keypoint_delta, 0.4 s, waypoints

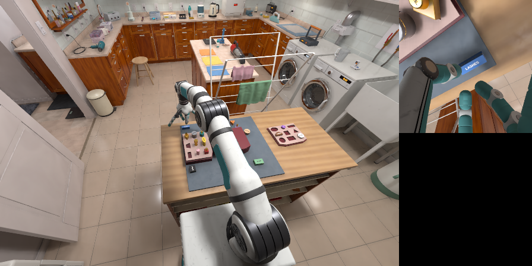R -93 726 744, 1 100 -1, -23 1 97, 27, tips 0 -22 146, 113 -37 129, 13 17 146, -13 17 146, -113 -36 129. Base. Camera 839, 0 76 65, 100 0 0

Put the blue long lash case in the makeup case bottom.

R494519517497501497501500507t500500500i500500500m500500500r500500500l500500500 B500500500
